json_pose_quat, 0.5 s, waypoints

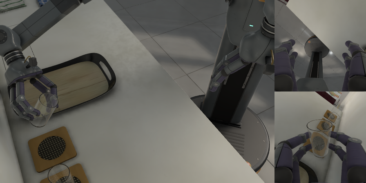R 565 -663 141, 49 65 -58, 87 -30 39, 52, tips 22 -36 175, 22 35 175, -22 36 175, -22 -37 175. L 448 -65 313, 0 0 -100, 0 -100 0, 151, tips 22 88 176, 22 -88 176, -22 -88 176, -22 88 176. Camera 992 -209 828, -64 -19 -74, -29 96 0
{"right": {"position": [0.565, -0.663, 0.141], "rotation": [0.095, -0.672, -0.583, -0.447], "gripper": 0.052, "thumb": [0.022, -0.036, 0.175], "index": [0.022, 0.035, 0.175], "middle": [-0.022, 0.036, 0.175], "ring": [-0.022, -0.037, 0.175]}, "left": {"position": [0.448, -0.065, 0.313], "rotation": [0.000, 1.000, 0.000, 0.000], "gripper": 0.151, "thumb": [0.022, 0.088, 0.176], "index": [0.022, -0.088, 0.176], "middle": [-0.022, -0.088, 0.176], "ring": [-0.022, 0.088, 0.176]}}

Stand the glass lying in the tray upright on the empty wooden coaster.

{"right": {"position": [0.606, -0.643, 0.116], "rotation": [0.166, -0.726, -0.396, -0.538], "gripper": 0.038, "thumb": [0.022, -0.008, 0.166], "index": [0.022, -0.005, 0.159], "middle": [-0.022, -0.006, 0.159], "ring": [-0.022, 0.004, 0.160]}}
